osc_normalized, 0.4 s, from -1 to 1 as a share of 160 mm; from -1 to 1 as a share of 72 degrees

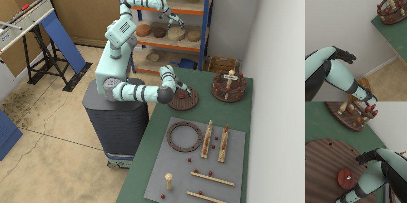R 459 -55 927, 0 0 -100, 96 -26 0, 81, tips 13 -11 103, 20 90 104, 5 89 105. L 401 370 1147, 0 0 -100, -100 0 0, 81, tips 13 10 103, 18 -89 104, 3 -90 105. Base. Camera 452 -1070 2014, -12 65 -75, 99 10 -8

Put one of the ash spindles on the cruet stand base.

[0.059, -0.094, 0.134, -0.001, 0.001, 0.010, -0.64, -0.004, 0.090, 0.007, -0.002, -0.065, 0.010, 0.000, -0.063, 0.000, 0.000, 0.000, 0.000, 0.000, 0.000, 0.000, -1.00, 0.000, 0.000, 0.000, 0.000, 0.000, 0.000, 0.000, 0.000, 0.000, 0.000, 0.000, 0.000]
